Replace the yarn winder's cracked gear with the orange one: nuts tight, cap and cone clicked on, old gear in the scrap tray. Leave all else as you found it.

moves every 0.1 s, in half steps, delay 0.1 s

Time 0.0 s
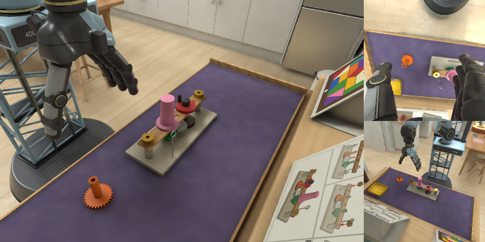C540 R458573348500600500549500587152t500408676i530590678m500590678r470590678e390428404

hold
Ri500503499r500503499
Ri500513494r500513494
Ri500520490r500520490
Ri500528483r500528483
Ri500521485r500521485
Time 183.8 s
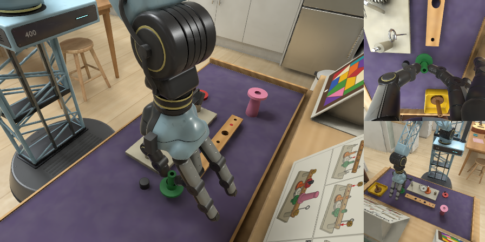C540 R499600326500600500583500444012t500481675i530615664m500517677r470609670e432459388

Ri500492505
Ri500492505r500501499
R500490500i500492505
R500472500i500492504r500499500e486486502
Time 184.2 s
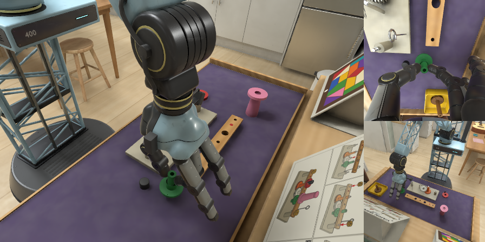C540 R499600326500600500583500444012t500481675i530605671m500517677r470608670e432459388

R499442506i500492504r500497502
R496414513i500493503r500495503
R497398529
R496396545
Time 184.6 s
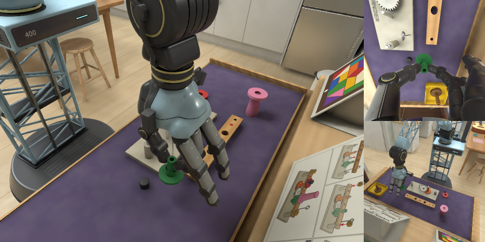C540 R499585329501600499583499444012t500481675i530596675m500517677r470604672e427450394

R493410566500500498500
R491428585r500498501
R488456602500500498500
R489486610
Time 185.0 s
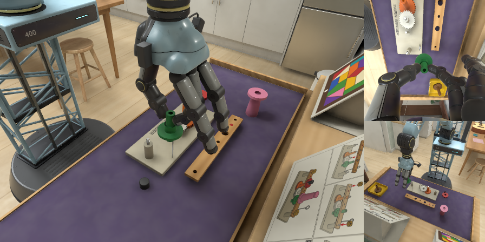C540 R497569345503600498583497444012t500481675i530595676m500517677r470602673e420437407

R488520606500500500500r500498501
R489546589
R493558564500500498500
R496554535r500498501
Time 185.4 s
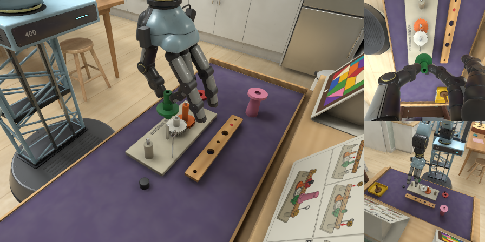C540 R495577364503600497583496444012t500481675i530595676m500517677r470601674e419433415

R497538515
R498518502
hold
hold
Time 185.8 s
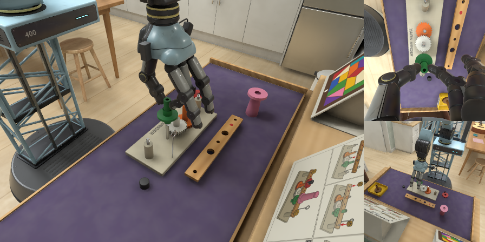C540 R495582365504600497583495444012t500481675i530595676m500517677r470599675e421434414

R500500500
R500504502500498502500
R500508502
R502512502500500502500
